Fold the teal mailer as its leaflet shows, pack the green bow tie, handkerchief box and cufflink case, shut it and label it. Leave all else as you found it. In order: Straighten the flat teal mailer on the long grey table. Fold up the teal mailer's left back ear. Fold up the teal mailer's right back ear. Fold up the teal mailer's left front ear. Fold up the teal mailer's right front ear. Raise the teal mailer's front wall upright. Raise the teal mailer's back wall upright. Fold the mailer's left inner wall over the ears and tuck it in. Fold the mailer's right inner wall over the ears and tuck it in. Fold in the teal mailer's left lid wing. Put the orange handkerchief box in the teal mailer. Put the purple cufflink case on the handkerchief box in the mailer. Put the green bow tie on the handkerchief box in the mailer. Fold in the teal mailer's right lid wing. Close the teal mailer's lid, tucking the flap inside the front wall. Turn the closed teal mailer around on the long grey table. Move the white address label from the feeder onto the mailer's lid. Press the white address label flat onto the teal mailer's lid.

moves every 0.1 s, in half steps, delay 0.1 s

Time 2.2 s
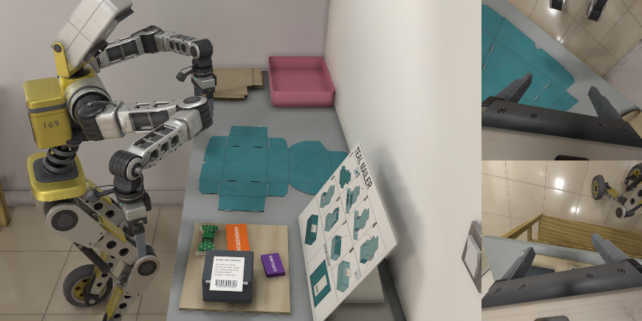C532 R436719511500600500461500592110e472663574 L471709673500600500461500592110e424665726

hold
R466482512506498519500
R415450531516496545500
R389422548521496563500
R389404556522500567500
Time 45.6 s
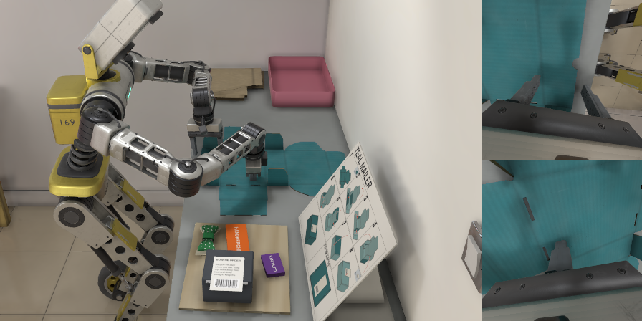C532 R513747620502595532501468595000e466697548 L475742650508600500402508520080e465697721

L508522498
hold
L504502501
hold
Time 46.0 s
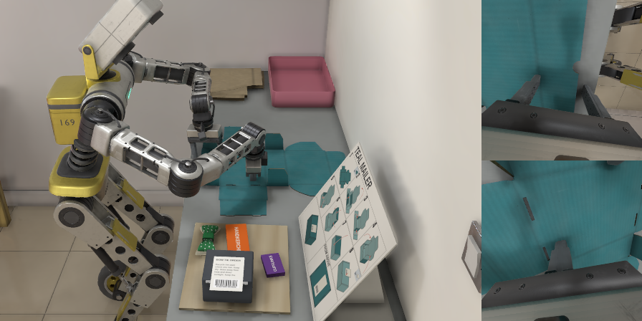C532 R513747620502595532501468595000e466697548 L475747650510600500403509522080e464698721

L508502500
L514502499500502502500
L520502498500504502500
L522502497500506500500
L520496500
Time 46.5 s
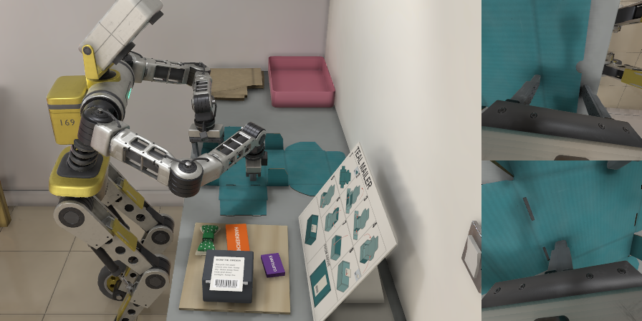C532 R513747620502595532501468595000e466697548 L477747650509600500403509523080e465698721

L520484500
L524474499
L526468497499500496500
L532462497498500492500
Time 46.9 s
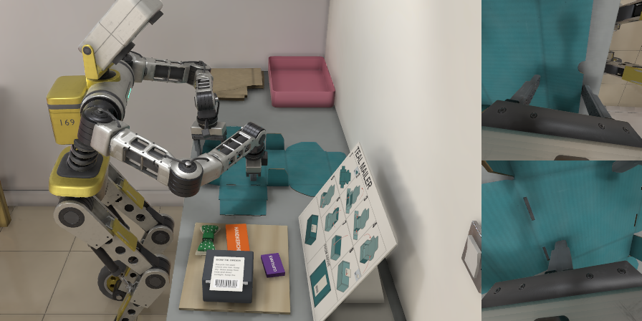C532 R513747621502595532501468595000e466697548 L479744650508600501403508525081e465696720

L540460496
L551462498497496495500
L559468500498490498500
L564484503498484500500
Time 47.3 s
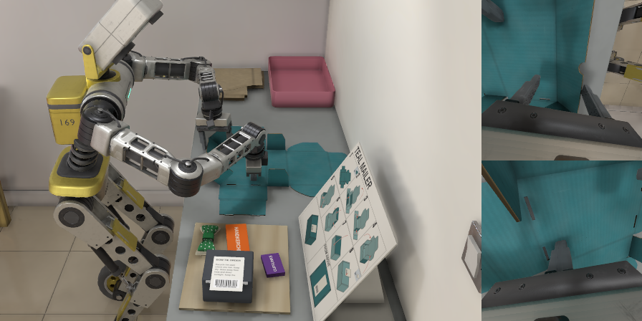C532 R514747621503595532501468595000e467697548 L485735650510599500403510524081e467692720

L558504506497480505500
L548524506498480509500
L534546507498482511500
L522550506500486508500
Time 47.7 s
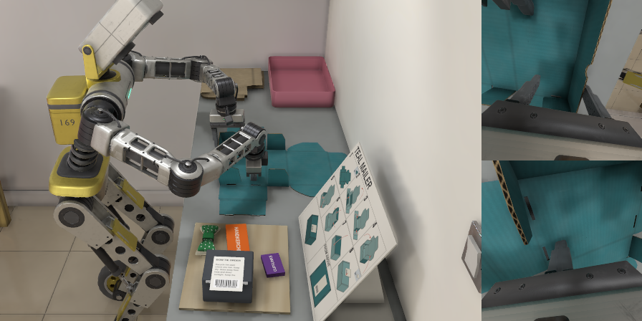C532 R514747621503595532501468595000e467697548 L494733650507600500401507513081e468691717

L511532504499492504500
hold
hold
hold
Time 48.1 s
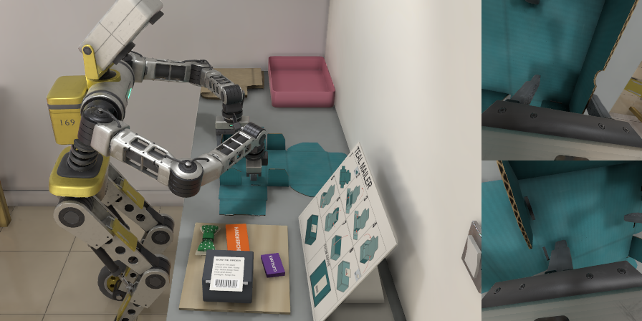C532 R514747621503595532501468595000e466697548 L497740651502600500400502504081e467694717

L507530503500500502500e498504502
L507556505501498506500
L503566505500498512500
R495538497497502507500 L500560502499500516500
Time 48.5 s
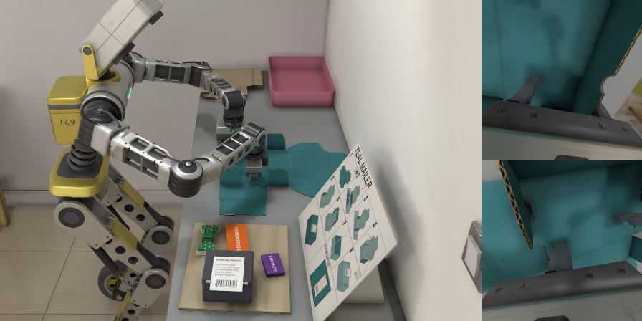C532 R514747621503595532501468595000e467697548 L497747652499600500400499503081e467696717

R500498492494522511500 L500548502501500514500
R505448485492546518500
R512408481490556519500
R521396481491556516540
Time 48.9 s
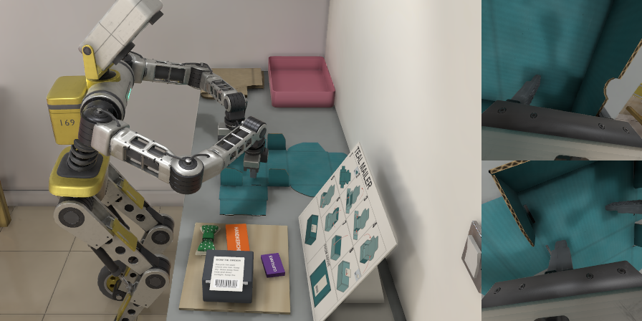C532 R514740619502596528523472593000e467695548 L498747652498600500400498503080e467697716

R527430484491558514540
R534464487490562512540
R540488488488566511540
R544500487488568511531
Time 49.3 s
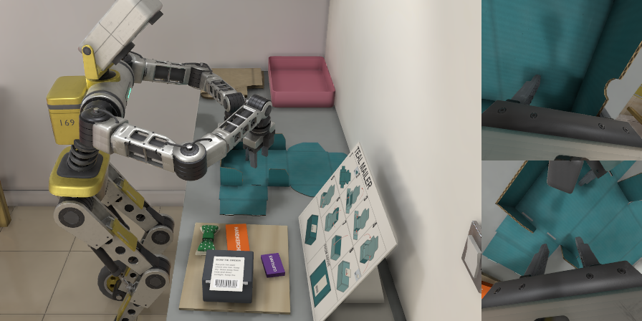C532 R519726615503598520563482575068e470686550 L498747652499600500400499503080e467697716

R544504487488568511500
R542506487488568509500
R545506489486568509500
R543508489488566509500
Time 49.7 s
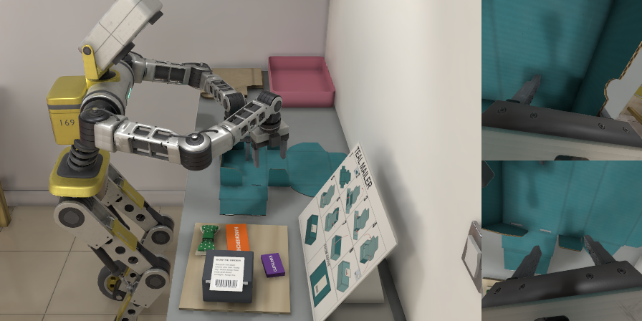C532 R527725612504600509593493536084e473682557 L498747652499600500400499503080e467697716

R537508490489556508500
R527514490491544506500
R520530496495526503500
R512546498498512502500
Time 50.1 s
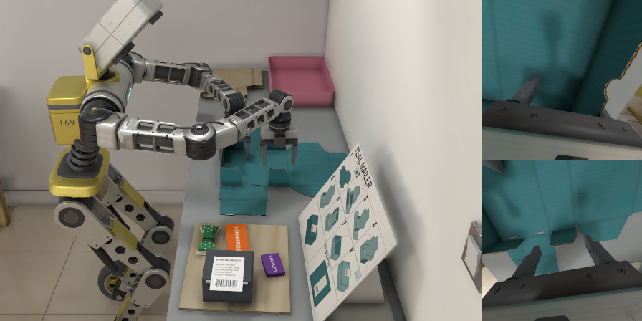C532 R532726611501600501600499501084e476680566 L498747652499600500400499503080e467697716

R508566498
R504572499
R490548500
R478512501
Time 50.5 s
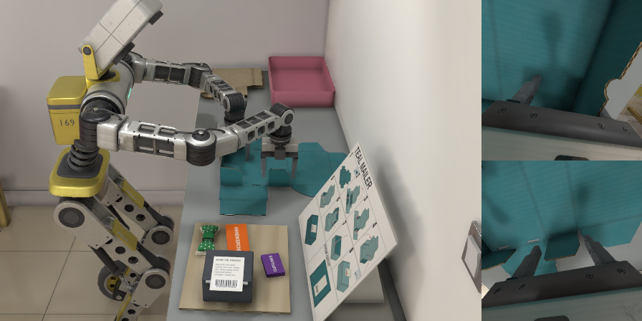C532 R533739610500600500600500496084e476685568 L498747652499600500400499503080e467697716

R474484501
R472472502499500504500
R464470503499498506500
R458472503500498508500
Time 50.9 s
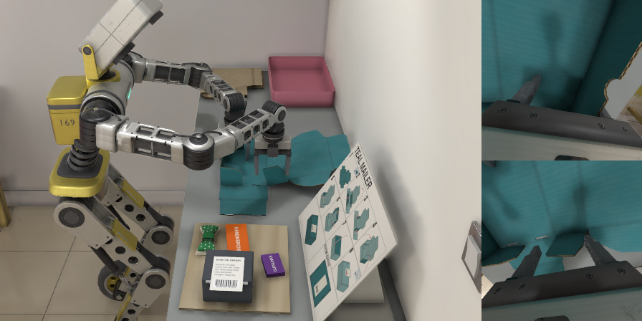C532 R527734610501600500600499496084e475685562 L498747652499600500400499503079e467697716

R447482503
R444494504500500508500
R443508502
R443522502
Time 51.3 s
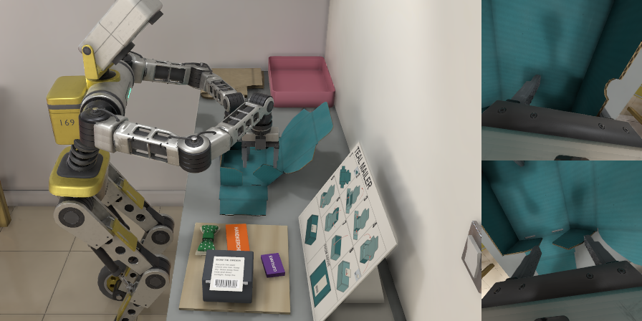C532 R518729611501600500600499496084e473683556 L498747652499600500400499503080e467697716

R443532502500498510500
R447540503
R469536500
R490530500
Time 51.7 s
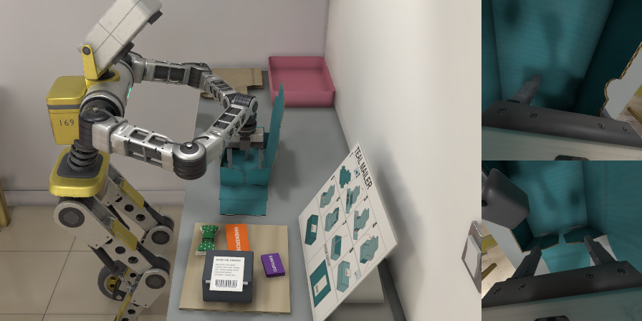C532 R505730612500600500600500496083e470685550 L498747652499600500400499503080e467697716

hold
hold
hold
R504526499
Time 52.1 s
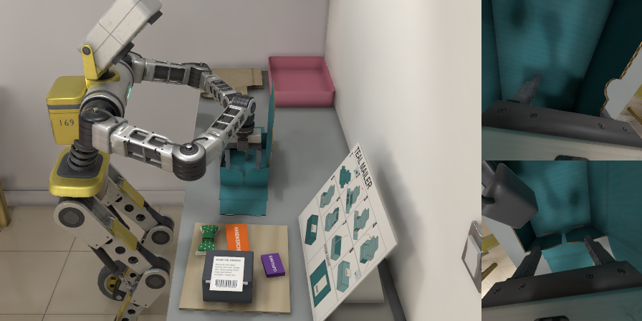C532 R505730612500600500600500496083e470686550 L498747652499600500400499503080e467697716

R504536499501500504500
R502544502500500500500 L496538503
R502546500 L496496503500500510500
R500546500 L496446503501500504500
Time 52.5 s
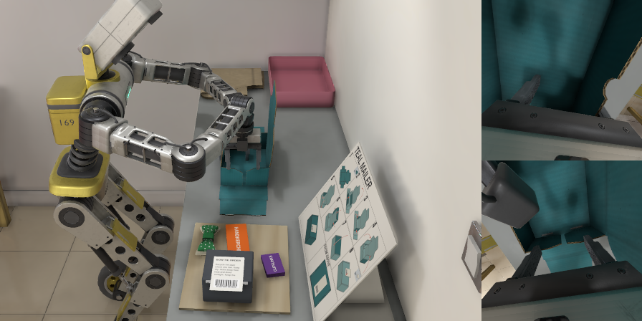C532 R505730612502600500600498496083e470686549 L498747652499600500400499503080e467697716

L498396500500500498500e509448506
L498384500501502494500e511438504
L502420508501506494500
L504460520500512498500
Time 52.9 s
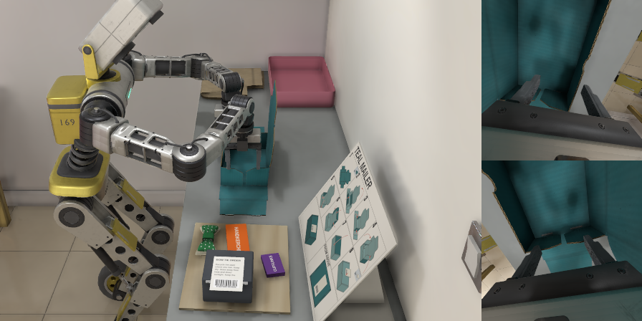C532 R505730612502600500600498496083e470685549 L496727652503600500400503504080e468689717

L510484547500528502500
L516496576501546504500
L521500600501560504500
L520504608501568506460
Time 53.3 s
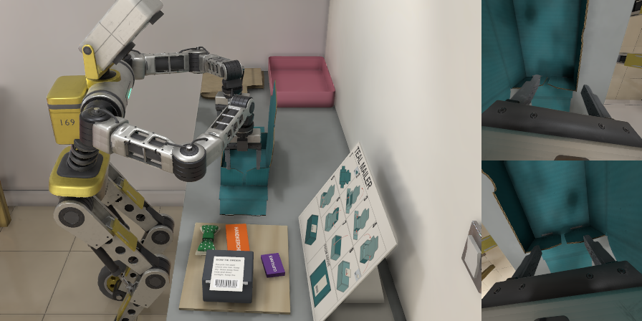C532 R505730612502600500600498496083e470685549 L498723665503600499404503529080e465686725

L522514606503572504460
L526526597502572502460
L529538588500572502460e464504544
L529546582500572502500e467504538
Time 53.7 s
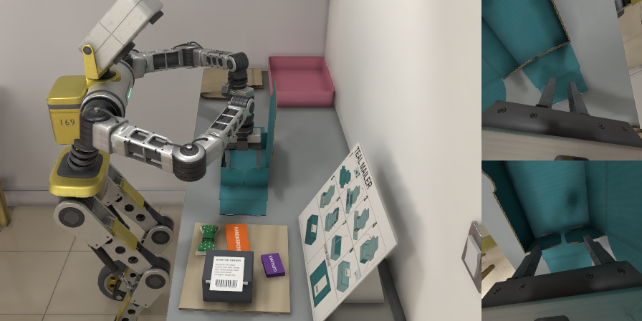C532 R505730612502600500600498496083e470685549 L502726686501600499431501573010e457686739

L529550580502574502500e470508531
L530550577502572500500e476508523
L530550574500568500500
L526550566500562500500
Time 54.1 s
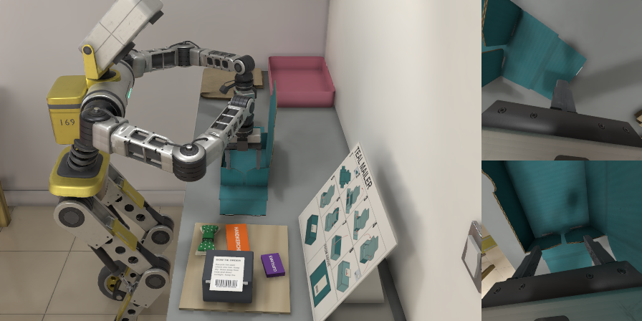C532 R505730612502600500600498496083e470685549 L508736703500600500477500597000e451687745

L517554543502542500500
L510552518502522500500
L507534503
hold
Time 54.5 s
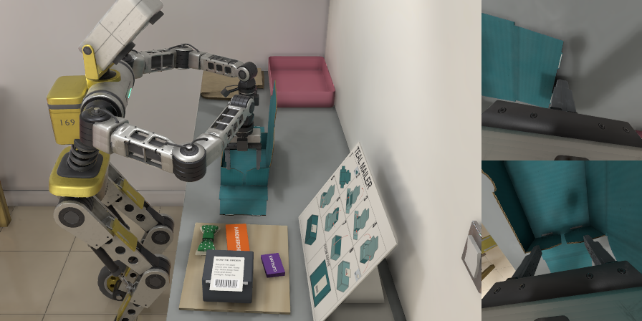C532 R505730612502600500600498496083e470685549 L510745711501600500503500600000e448690747

L504504499
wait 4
L504506499
hold
hold
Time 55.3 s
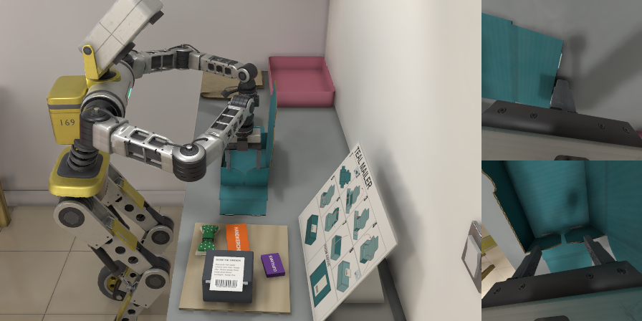C532 R505730612502600500600498496083e470685549 L510746711501600500503500600000e448691747

hold
R496546501 L502508491
R492546500 L502508481498500502500
L501484475494500501500
L501454467488500500500
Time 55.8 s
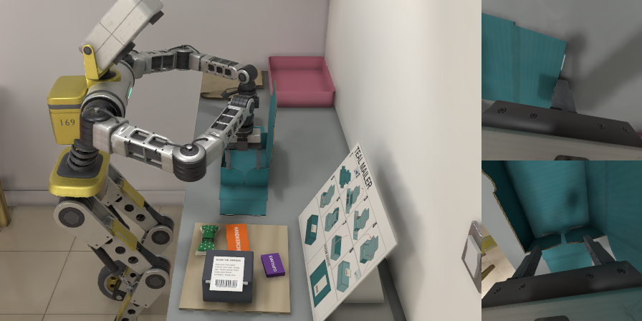C532 R505730612502600500600498496083e470685549 L510747710500600500503500600000e448691747

L502442449480502500500
L501446434472502502500
L501450424460502502500
L501454426453500502522
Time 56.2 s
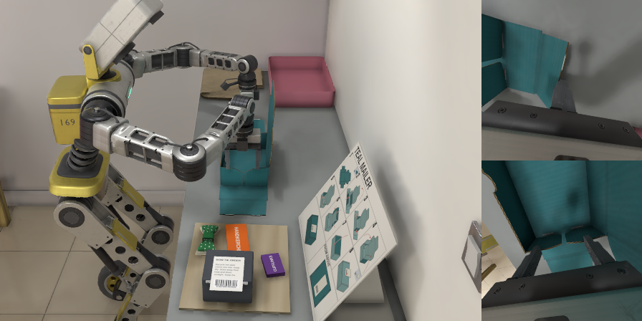C532 R505730612501600500600499496083e470686549 L510735702500599488503512599000e449689746

L501462434457500501500e496504503
L501476434465500501540e502504498
L501494424476500501538
L501506416487496495500
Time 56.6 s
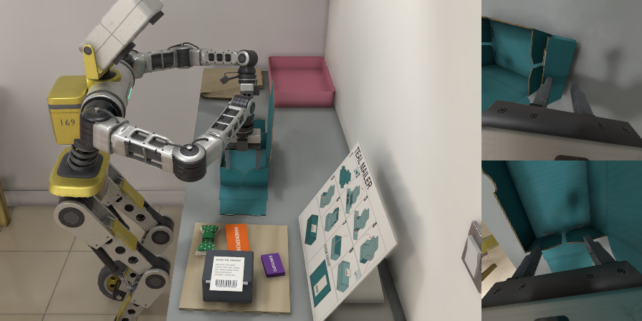C532 R505730612501600501600499496083e470686549 L509728690499592462504538592037e449690746

L501516416497488478500
L499518427503484467500
L499512455503488475500
L503506483
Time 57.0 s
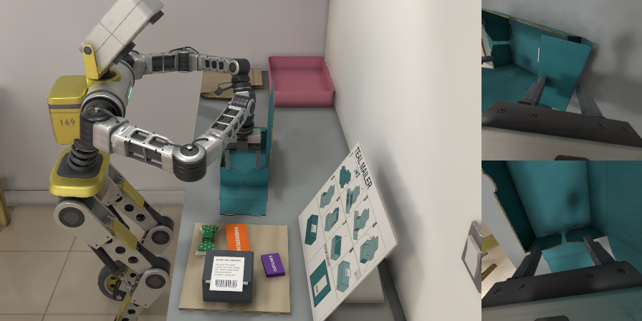C532 R505730612501600501600499496083e470685549 L509729671515588456503544590060e450693745

hold
hold
hold
L502518489521496485500
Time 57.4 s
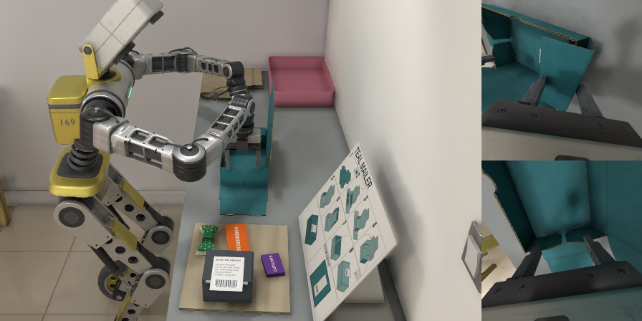C532 R505730612501600501600499496083e470685549 L508729669520588456503544590060e450693745

L502532479543490471497
L501536477552490465500
L504536489552494467494
L506536499545496478500
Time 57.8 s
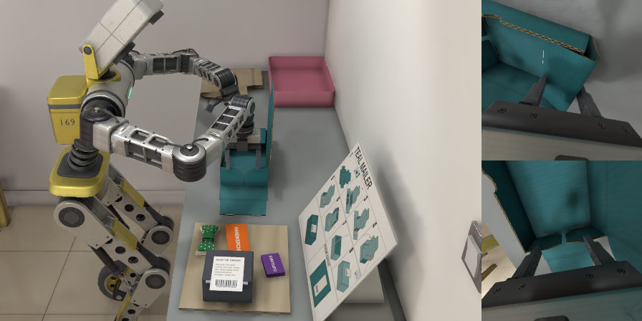C532 R505730612501600501600499496083e470685549 L508734666537591480504520598057e454693740

L508544509537498490492
L509542514528500496500
L507536513518500500495e509502486
L505526515511500502500
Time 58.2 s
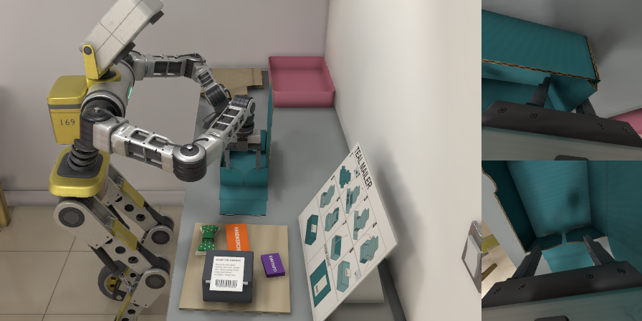C532 R504730612500600501600500496083e470686549 L509741666548588505503492600044e460694732

L506516517504500501461
L505508515498500500500
L502508498492500502500
L502514502500496502500
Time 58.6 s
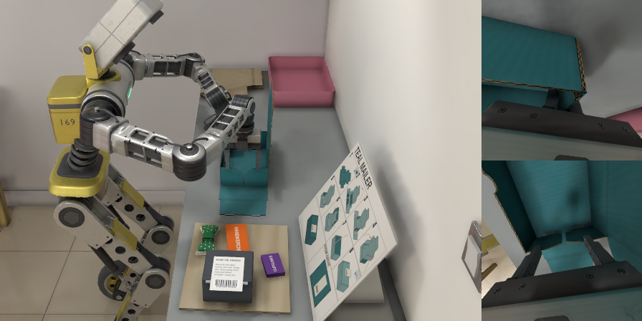C532 R504730612500600500600500496083e470686549 L509743669548588504505493600010e458694734

L503514504502496502500
L502510502500498502500
L502508502498498500500
hold
